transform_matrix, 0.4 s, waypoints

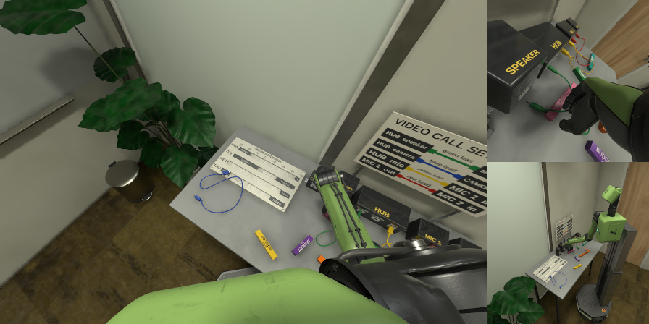R 329 -387 49, 4 12 -99, -71 -70 -11, 22, tips 15 28 124, 23 65 125, 6 65 125, -10 40 66. Base. Head -9 57. Camera 119 -11 845, 53 -8 -84, -15 -99 0
matrix: 0.707 -0.706 0.040 0.329 -0.705 -0.699 0.118 -0.387 -0.055 -0.111 -0.992 0.049; gripper: 0.022; thumb: 0.015 0.028 0.124; index: 0.023 0.065 0.125; middle: 0.006 0.065 0.125; ring: -0.010 0.040 0.066
base: 0.000 0.000 0.000
head: -0.150 1.000

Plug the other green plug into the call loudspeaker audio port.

matrix: 0.711 -0.701 0.054 0.366 -0.702 -0.702 0.124 -0.418 -0.049 -0.126 -0.991 0.038
head: -0.148 1.000
